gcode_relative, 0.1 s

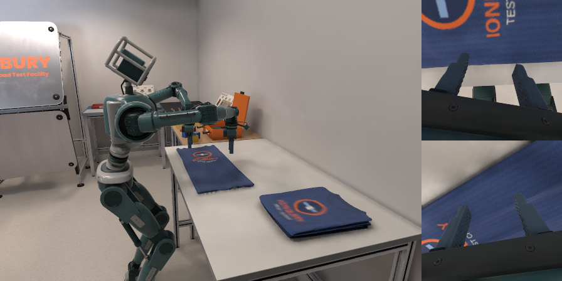R 541 -88 112, -1 0 -100, -29 -96 1, 61. L 346 74 113, 0 0 -100, -29 -96 0, 61. Base. Camera 42 -1416 581, 27 92 -28, 96 -28 -1

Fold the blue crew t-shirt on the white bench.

T1 G91 G1 X-1.3 Y9.7 Z-1.8 A0.0 B0.0 C2.1 S60.8
T2 G91 G1 X0.1 Y-8.8 Z-2.6 A-0.1 B0.2 C2.1 S60.6
